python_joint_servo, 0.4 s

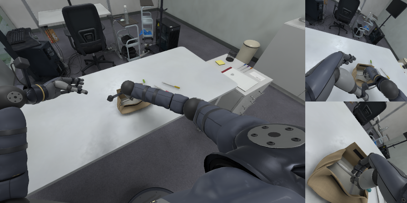R joints 46 22 -55 73 12 -68 44, 668 -190 58, 2 -22 -98, 100 -5 4, 5, tips 15 35 124, 22 56 125, 4 54 125, -12 50 122, -28 51 109. L joints 39 13 -19 95 52 -74 60, 616 21 295, -8 -87 -48, -97 -4 24, 96, tips 15 12 123, 21 -106 124, 4 -106 125, -13 -107 122, -28 -104 102. Torso joints 720. Camera 118 -37 677, 56 -32 -76, -49 -87 0
right.servo_j([0.809, 0.389, -0.965, 1.266, 0.217, -1.195, 0.765])
right.gripper.move(0.005)
right.move_thumb(0.015, 0.035, 0.124)
right.move_index(0.022, 0.056, 0.125)
right.move_middle(0.004, 0.054, 0.125)
right.move_ring(-0.012, 0.050, 0.122)
right.move_little(-0.028, 0.051, 0.109)
left.servo_j([0.678, 0.226, -0.328, 1.656, 0.904, -1.285, 1.054])
left.gripper.move(0.096)
left.move_thumb(0.015, 0.012, 0.123)
left.move_index(0.021, -0.106, 0.124)
left.move_middle(0.004, -0.106, 0.125)
left.move_ring(-0.013, -0.107, 0.122)
left.move_little(-0.028, -0.104, 0.102)
torso.move(0.720)

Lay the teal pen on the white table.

right.servo_j([0.741, 0.518, -0.880, 1.472, 0.200, -1.192, 0.867])
right.gripper.move(0.000)
right.move_thumb(0.016, 0.041, 0.122)
right.move_index(0.021, 0.052, 0.124)
right.move_middle(0.004, 0.053, 0.124)
right.move_ring(-0.012, 0.049, 0.122)
right.move_little(-0.027, 0.051, 0.109)
left.servo_j([0.678, 0.226, -0.327, 1.654, 0.906, -1.284, 1.051])
